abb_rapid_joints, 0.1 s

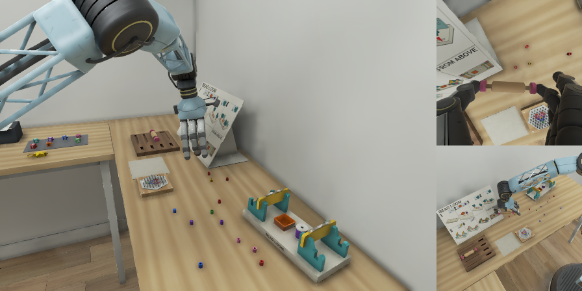R joints 25 55 63 90 116 -67 6, 814 134 127, 16 -11 -98, -67 -74 -3, 113, tips 0 -71 176, 30 96 176, 0 65 178, -30 98 176. Torso joints 458. Base. Camera 283 -665 529, 56 73 -40, 80 -61 2
MoveAbsJ [25.2,55.2,63.3,90.5,115.7,-67.0,5.9], vmax, fine, tool0;
g_MoveTo 113.2;
Set_thumb [0.0,-71.2,175.8];
Set_index [30.3,95.7,175.7];
Set_middle [0.0,65.3,178.1];
Set_ring [-30.3,97.5,175.5];
Set_torso [458.0];
Set_base [0.0,0.0,0.0];

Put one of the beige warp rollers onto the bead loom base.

MoveAbsJ [29.9,54.2,63.6,91.8,116.8,-67.3,6.0], vmax, fine, tool0;
g_MoveTo 98.4;
Set_thumb [0.0,-45.6,176.2];
Set_index [30.3,95.5,175.8];
Set_middle [0.0,25.8,174.4];
Set_ring [-30.3,97.1,175.8];
Set_base [-0.2,0.0,0.0];
